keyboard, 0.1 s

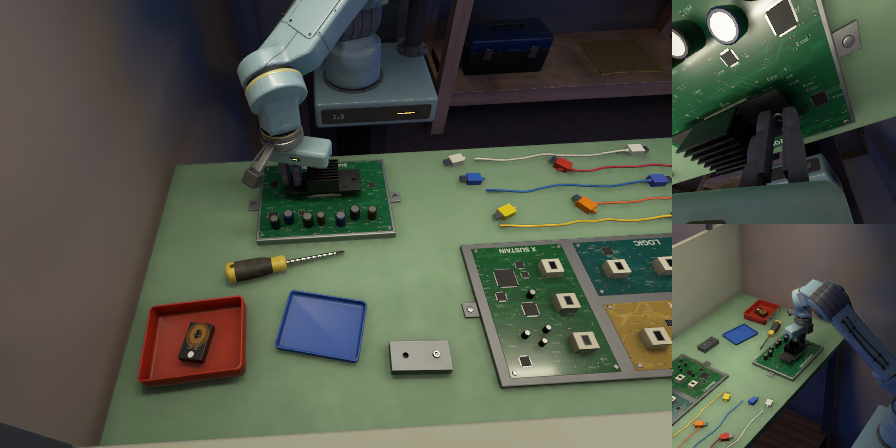R -98 520 506, 0 100 0, -97 0 23, 9. Camera 570, -2 79 61, 100 3 0

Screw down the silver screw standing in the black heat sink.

> e6 x9
